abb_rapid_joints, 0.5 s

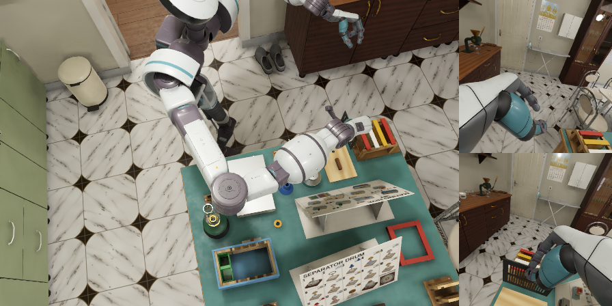R joints 101 48 -97 103 86 -38 33, 708 -57 331, -9 34 -94, 86 50 9, 0, tips 31 47 152, 31 65 153, 8 43 95. L joints 13 70 -5 130 34 -61 107, 621 372 341, 50 -49 -71, -71 -70 -2, 6, tips 29 -36 154, 30 -81 155, 7 -43 95. Torso joints 557. Base. Camera 538 -828 1661, -19 35 -92, 94 33 -7
T_ROB_R: MoveAbsJ [100.8,48.4,-96.5,103.5,85.9,-38.2,32.8], vmax, fine, tool0;
T_ROB_R: g_MoveTo 0.0;
T_ROB_R: Set_thumb [30.7,47.3,151.9];
T_ROB_R: Set_index [31.4,64.7,152.5];
T_ROB_R: Set_middle [7.8,43.2,94.9];
T_ROB_L: MoveAbsJ [13.4,70.5,-5.1,129.9,34.4,-60.5,106.6], vmax, fine, tool0;
T_ROB_L: g_MoveTo 5.7;
T_ROB_L: Set_thumb [29.4,-35.8,153.6];
T_ROB_L: Set_index [29.6,-80.8,155.0];
T_ROB_L: Set_middle [7.5,-43.0,95.4];
Set_torso [557.1];
Set_base [0.0,0.0,0.0];

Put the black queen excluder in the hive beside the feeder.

T_ROB_R: MoveAbsJ [100.6,63.6,-96.1,113.5,91.2,-39.7,24.6], vmax, fine, tool0;
T_ROB_R: Set_thumb [32.5,64.5,145.0];
T_ROB_R: Set_index [28.6,49.2,145.1];
T_ROB_R: Set_middle [7.8,42.8,95.1];
T_ROB_L: MoveAbsJ [13.6,70.3,-5.4,129.9,34.3,-60.7,106.5], vmax, fine, tool0;
T_ROB_L: g_MoveTo 5.8;
T_ROB_L: Set_thumb [29.8,-35.9,153.5];
T_ROB_L: Set_middle [7.5,-42.6,96.1];
Set_base [0.0,0.1,0.0];
